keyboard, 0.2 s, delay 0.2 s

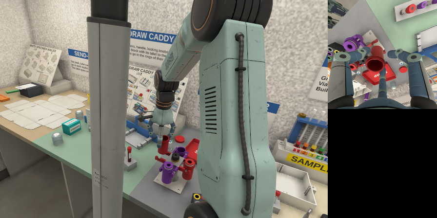R 19 443 617, -2 100 2, 2 -2 100, 53, tips 0 -39 146, 19 11 143, -35 21 147. Base. Camera 1474, 4 44 90, 100 -8 0

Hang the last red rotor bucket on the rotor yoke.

> a1 f4 x15
